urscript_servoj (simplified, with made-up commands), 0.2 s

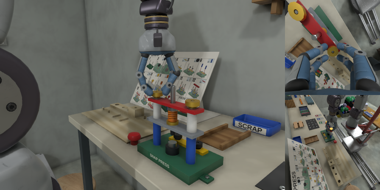R joints -13 4 128 0 47 -130, 665 85 1000, 1 0 -100, -80 60 -1, 22, tips 18 -19 147, 18 19 147, -18 19 147, -18 -20 147. Torso joints 374. Camera 325 -316 1104, 57 79 -22, 81 -59 -2
servoj([-0.2254, 0.0755, 2.2306, -0.0009, 0.8279, -2.2689])
rq_move(210)
set_thumb([0.018, -0.019, 0.147])
set_index([0.018, 0.019, 0.147])
set_middle([-0.018, 0.019, 0.147])
set_ring([-0.018, -0.020, 0.147])
set_torso([0.374])

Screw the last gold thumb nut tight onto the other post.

servoj([-0.2251, 0.0834, 2.2328, 0.0002, 0.8227, -2.7408])
set_index([0.018, 0.020, 0.147])
set_ring([-0.018, -0.019, 0.147])
